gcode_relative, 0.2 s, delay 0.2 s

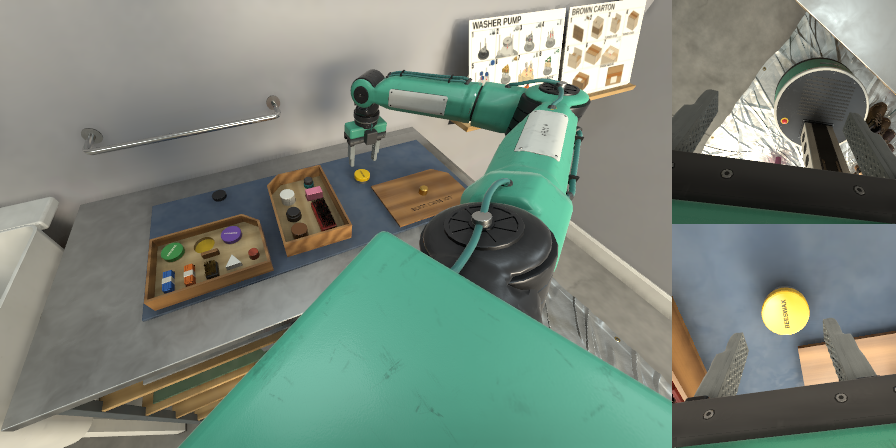R 456 -626 91, 0 0 -100, -47 -88 0, 66. L 447 306 345, 0 0 -100, 0 -100 0, 110. Base. Head -50 50. Camera 90 -70 566, 42 -48 -77, -76 -64 -1

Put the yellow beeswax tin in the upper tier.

T1 G91 G1 X0.3 Y0.0 Z-12.5 A0.1 B-0.2 C0.5 S68.0
